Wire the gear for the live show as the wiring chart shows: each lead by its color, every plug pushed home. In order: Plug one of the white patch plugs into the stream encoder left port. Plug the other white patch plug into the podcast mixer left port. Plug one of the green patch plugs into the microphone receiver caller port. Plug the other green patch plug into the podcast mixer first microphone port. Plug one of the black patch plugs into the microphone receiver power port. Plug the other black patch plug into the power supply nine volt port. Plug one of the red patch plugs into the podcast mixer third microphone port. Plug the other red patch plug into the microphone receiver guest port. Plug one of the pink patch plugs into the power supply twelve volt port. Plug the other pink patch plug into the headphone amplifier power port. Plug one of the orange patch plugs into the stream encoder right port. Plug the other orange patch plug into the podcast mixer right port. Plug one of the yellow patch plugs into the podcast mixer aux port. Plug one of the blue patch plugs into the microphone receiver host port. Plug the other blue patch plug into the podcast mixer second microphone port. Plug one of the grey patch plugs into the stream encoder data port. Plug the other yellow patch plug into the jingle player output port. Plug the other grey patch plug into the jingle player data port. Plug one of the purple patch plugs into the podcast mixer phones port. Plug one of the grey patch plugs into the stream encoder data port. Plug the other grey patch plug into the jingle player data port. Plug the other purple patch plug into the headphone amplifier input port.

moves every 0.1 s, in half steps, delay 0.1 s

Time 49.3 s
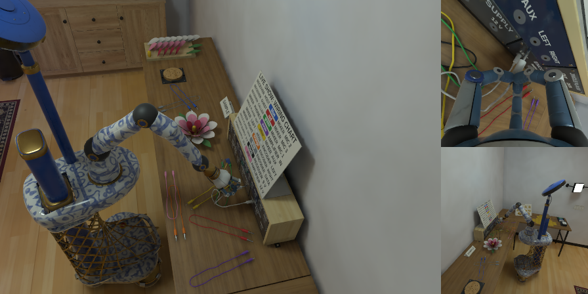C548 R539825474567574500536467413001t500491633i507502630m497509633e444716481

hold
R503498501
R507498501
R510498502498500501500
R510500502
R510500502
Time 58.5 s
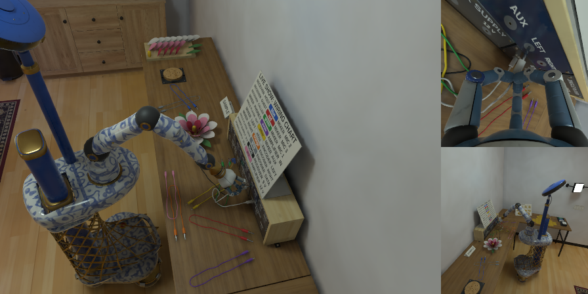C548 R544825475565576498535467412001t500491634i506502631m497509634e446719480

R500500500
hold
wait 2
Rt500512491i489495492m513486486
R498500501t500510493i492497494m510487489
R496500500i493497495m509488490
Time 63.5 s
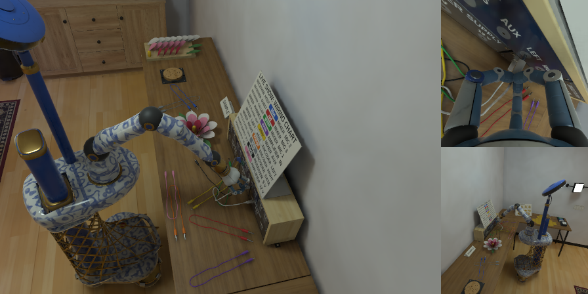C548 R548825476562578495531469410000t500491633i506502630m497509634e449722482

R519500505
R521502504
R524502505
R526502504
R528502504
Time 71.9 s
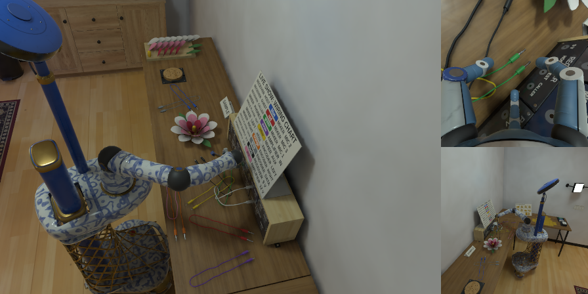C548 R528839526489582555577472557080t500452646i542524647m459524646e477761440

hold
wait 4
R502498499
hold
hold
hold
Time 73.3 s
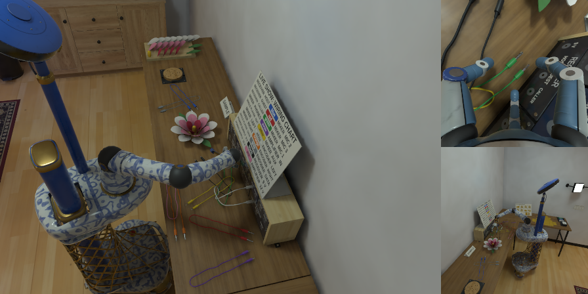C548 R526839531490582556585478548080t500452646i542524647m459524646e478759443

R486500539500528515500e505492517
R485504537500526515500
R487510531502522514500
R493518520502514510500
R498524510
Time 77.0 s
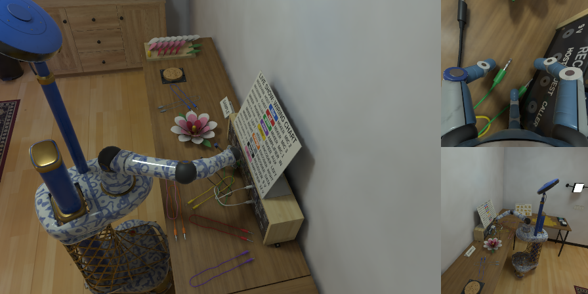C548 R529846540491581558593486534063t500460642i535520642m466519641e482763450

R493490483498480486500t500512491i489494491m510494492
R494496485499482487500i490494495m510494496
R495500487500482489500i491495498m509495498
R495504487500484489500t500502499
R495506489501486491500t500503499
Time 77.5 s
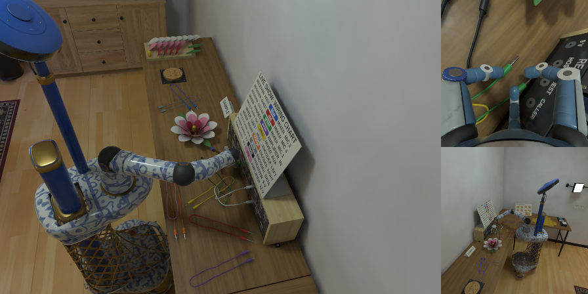C548 R527846536492583556583475550033t500473633i520512633m480511633e480762447

R497506493501490493500t500505500
R498508494502492495500t500500499i496498498m504498498
R498512494500494496500t500501500i499500500m501500500
R498514496t500502499i497498499m503499499
R499514498t500506498i494496497m506496497
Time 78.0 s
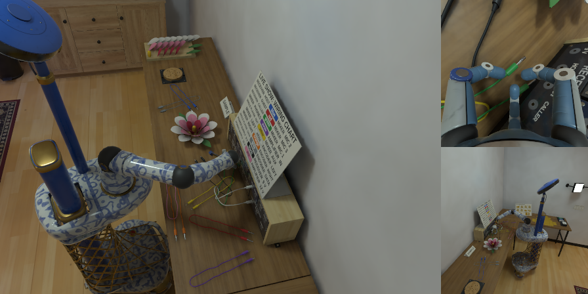C548 R527848534492583556579471554027t500476632i518510632m482511632e480764445

R500514500t500501500i501500500m499500500
R500514500t500500501i503502501m497501501
R500512500
R500508500
Rm499501501e501512497
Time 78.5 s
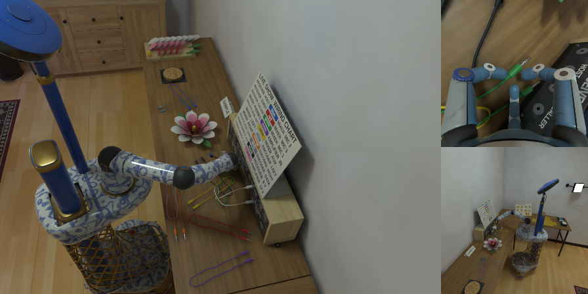C548 R527852534492583556579472554027t500478632i518511632m482510632e481766446

hold
hold
R500500500
R500504500
R500508500
R500508500
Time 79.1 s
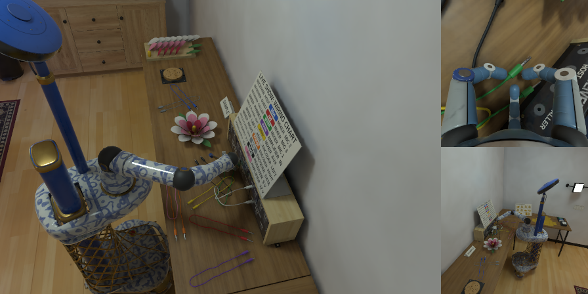C548 R527852534492583556579472554028t500478632i519511632m481511633e481768445

R500508500
R500508500
R500510500
R500510500
R500500500
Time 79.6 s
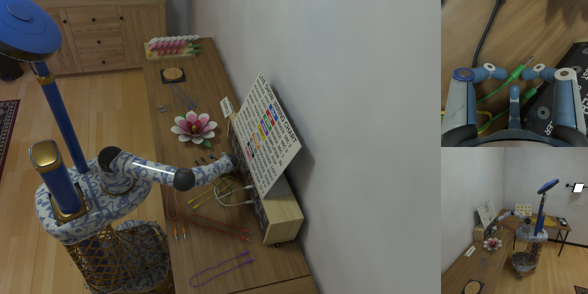C548 R527854534492583556579472554027t500478632i519511632m481511633e481769446

hold
hold
Rt500500501
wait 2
R500502500t500503500i498498500m503498500
R500506500t500505500i496498500m504497500
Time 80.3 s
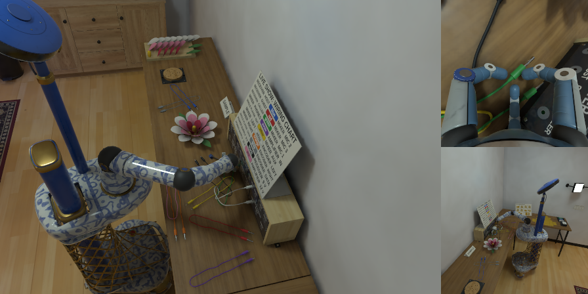C548 R527854534492583556579472554027t500478633i519511632m481511633e481769445

R500508500t500505500i496498500m504497500
Rt500504500i496498500m504497500
R501508502t500504500i496498500m504497500
R501508502t500504500i496497500m504497500
R501510502t500504500i500500501m504497500
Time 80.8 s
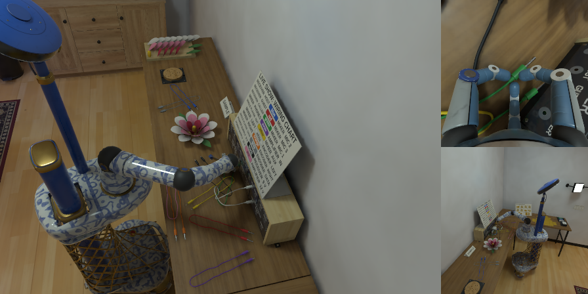C548 R527855534491583556579472554014t500485632i514508632m487507633e481769446

Rt500504500m505498500
Rt500499501i500500501m505498500
Rt500501499i497498499m503498498
R501508502500498500500t500502497i495497497m504497495
Rt500503498
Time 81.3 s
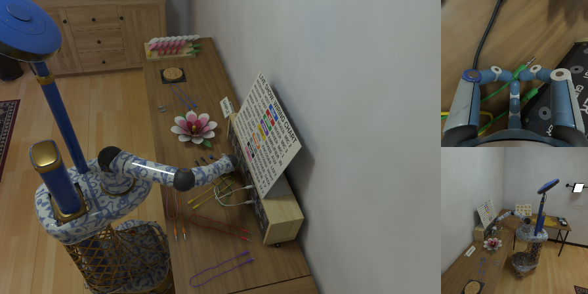C548 R527855534492583556579472554010t500488632i514508632m491506634e481769445

R500504500m504497496
R500500500i496498499
R501492502
R499482503i498499501
R498474501i498499500m504497498
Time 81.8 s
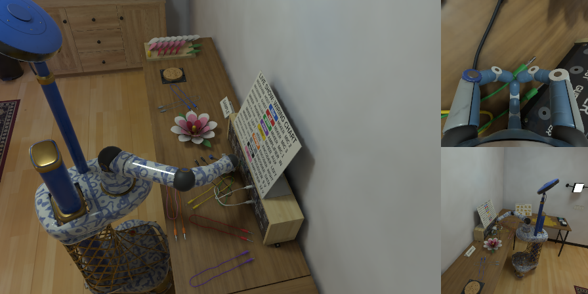C548 R527854534491583556579472554006t500489632i511506630m491505632e481768445

R500466500t500503498i497498499m505497497
R500458500t500504498i496498498m506496496
R500450500t500505497i496498497m507496495
R499442498i495497497
R500438500t500506496m508495494e491468493
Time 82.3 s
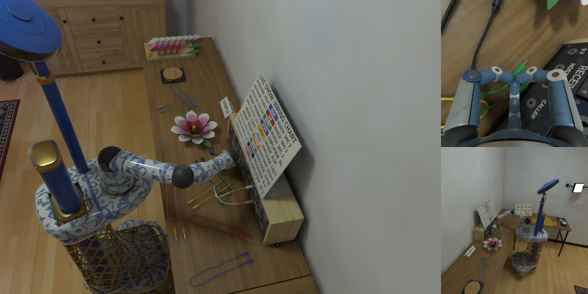C548 R527843534492583556579471554003t500489632i508505629m492505632e479760444

R500440500t500506496i496498498m509494493e491472493
R500446500e491474495
R500460500
R498476501
R501488502
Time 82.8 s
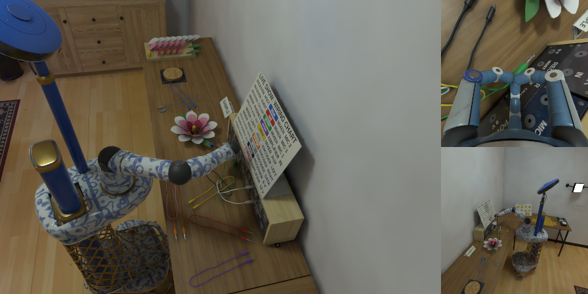C548 R527830534491583556579471554001t500490632i506503628m493506632e477754443

hold
R500500500
hold
hold
hold
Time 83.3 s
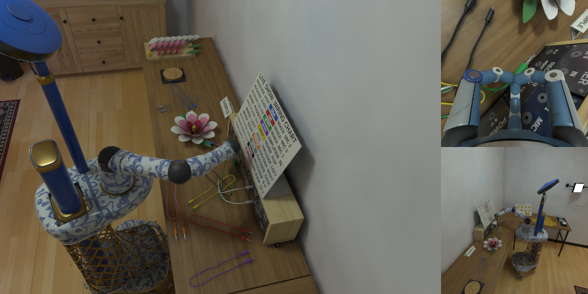C548 R527829534491582556579472554001t500490632i506503628m493506632e477754443

hold
R498500501
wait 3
R496480500502502499500
R488458498502504499500
R481432497503506501500
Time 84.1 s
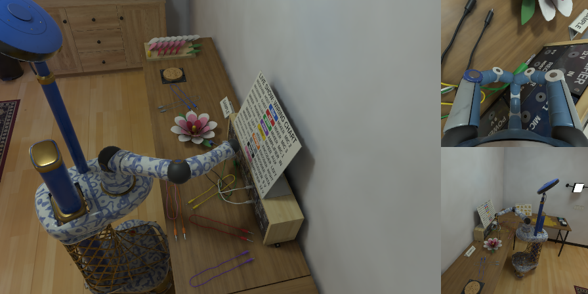C548 R525824534493582557580471553001t500490632i506503628m493506632e476751442

R476412495503508501500e468448476
R474398496504508500500t500507496i496498498m510493493
R472394495505508502500t500508495i494497497m511492491
R472394496505510502500t500509494i493496496m512491490
R472392496505510502500t500510493i492496494m513490488
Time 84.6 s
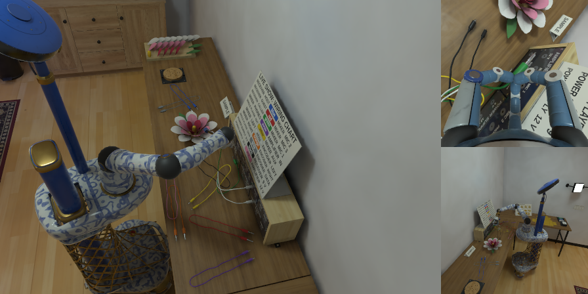C548 R519800533497580560584469545001t500490632i506503629m493506633e466735437

R470392495505508502500e456452484
R472392495505508502500e456458484
R472392495504508500500e454456489
R472394496504508500500
R471394497507508501500
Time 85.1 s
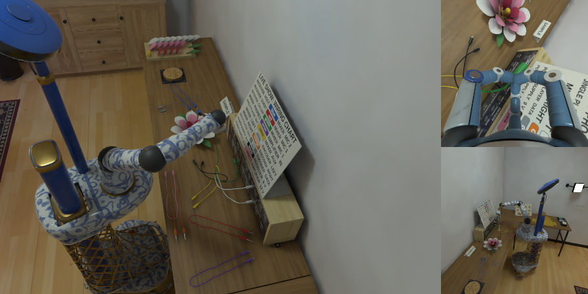C548 R512771532502578563587468537001t500491632i506503629m493506633e453722434

R472394496507510501500
R472394495504510500500
R472392495504508500500e460468504
R472392496504508500500e465474504
R474392496506508500500
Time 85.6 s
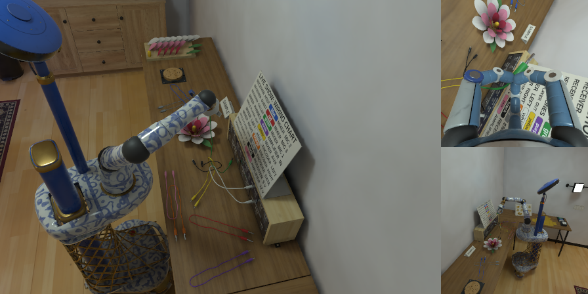C548 R504740530509575566590466526001t500491632i506503629m493506633e441712435

R472392496506508500500
R472394496504510500500
R472394496504510500500
R472394496504508500500
R472394495506508500500
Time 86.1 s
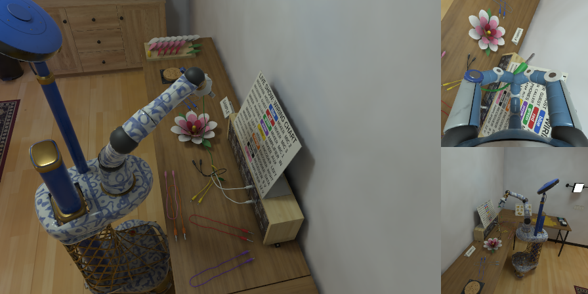C548 R497715529514572568592465518001t500491632i506503629m493506633e432704440

R474400494504510500500
R480426489496516502500
R489460483489522505500
R500502478483526507500
R507534475480528509500
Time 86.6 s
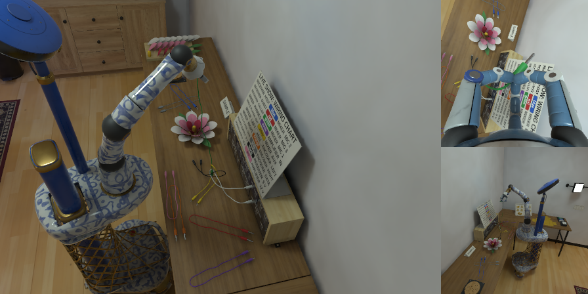C548 R493700525523576561595468505001t500491632i506503629m493506633e425698448

R509550475478528509500
R509552475477530512500
R508552473477530512500
R510552472478528514500
R510552472480528515500
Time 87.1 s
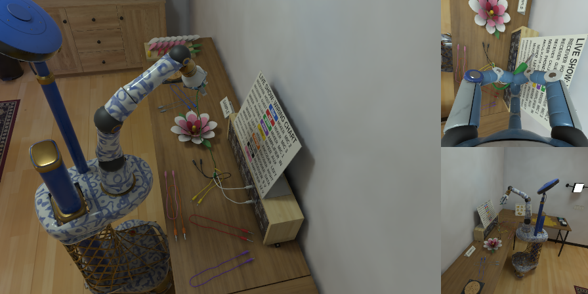C548 R496714518527588538596477485001t500491632i506503629m493506633e418695453

R510554472480530515500
R509556470484532513500
R510560468488534512500
R511564465491536510500
R511564465492536508500
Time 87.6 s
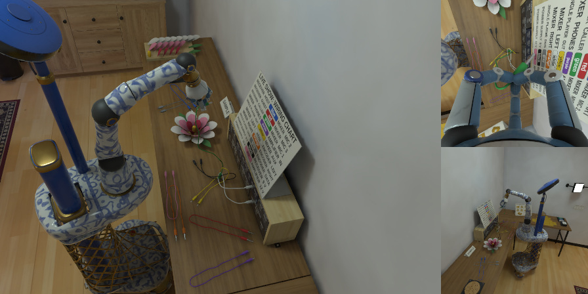C548 R498730509524595519590485460001t500491632i506503629m493506633e415693459

R511566465494536507500
R511566463494536507500
R511566463495538509500
R510568468497536508500
R511580485500530500500
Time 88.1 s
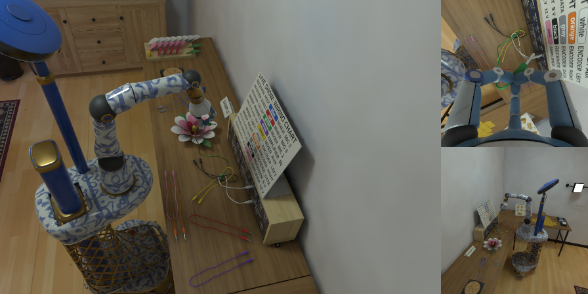C548 R501748500521597507573489433001t500491632i506503629m493506633e413692463

R510592504501522493500
R508598525503512486500
R508600540504504479500
R507596547505502476500
R506600552506500478500
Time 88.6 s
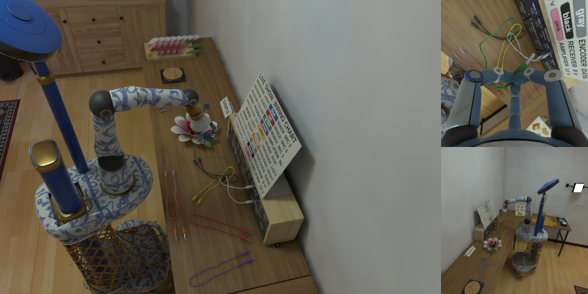C548 R503773506534594507563483424000t500491632i506503629m493506633e412692469

R505598554506498478500
R507598553505500476500
R510600546505500476500
R510602544506500478500
R508602544506500478500
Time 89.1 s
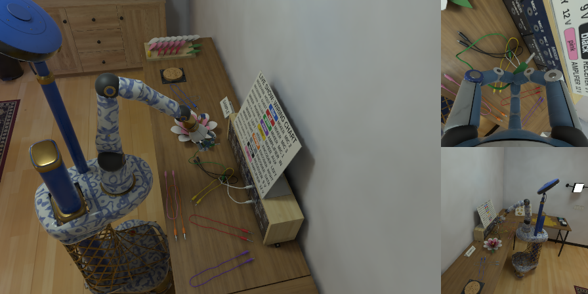C548 R506799518551586510558474423000t500491632i506503629m493506633e412695498

R506600545504500479500
R515594537503500481500e572536552
R526588530504500488500t500502499i500500501m504496497e566550570
R532580530504498494500t500506496i495498498m508493493e558558576
R537574521t500510494i491495494m513491489e552562567
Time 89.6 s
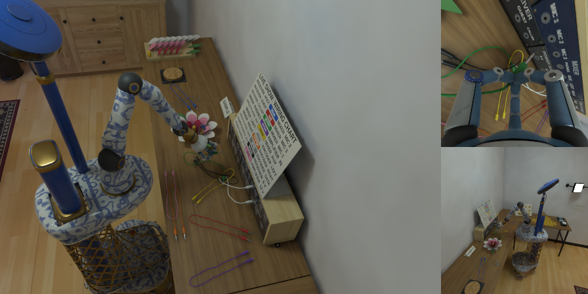C548 R512823527562578510553468421001t500491632i506503629m493506633e428706515

R539568516t500510493i490495493e549562560
R539564514m513490488e545562550
R539560514t500510493m514490488e541562546
R538560512e537566541
R532550508e527556534
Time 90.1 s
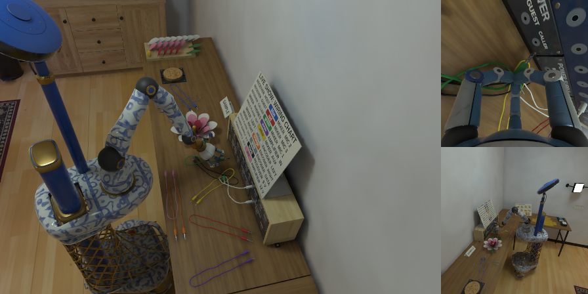C548 R522840530562578511553469422000t500491633i506503630m493506633e440723529

R525538507e518546527
R513518505e509524516
R503506503t500509493i492496494m512491489e502508506
Rt500508495i493497496m510492491
hold
